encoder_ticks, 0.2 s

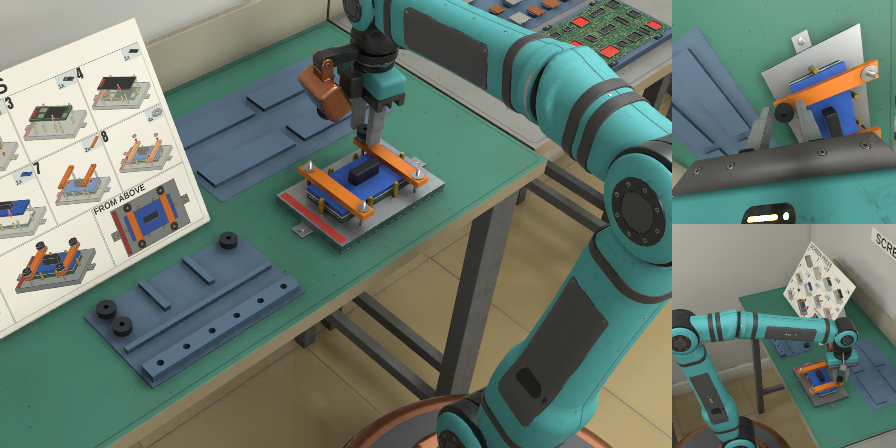R joints 5 -18 121 0 77 -91, 467 -37 63, 0 0 -100, -100 7 0, 33. Camera -451 742 984, 57 -46 -68, -58 -81 6
2107,1845,3421,2047,2923,1010,33

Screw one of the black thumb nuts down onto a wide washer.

2108,1845,3421,2048,2923,629,33
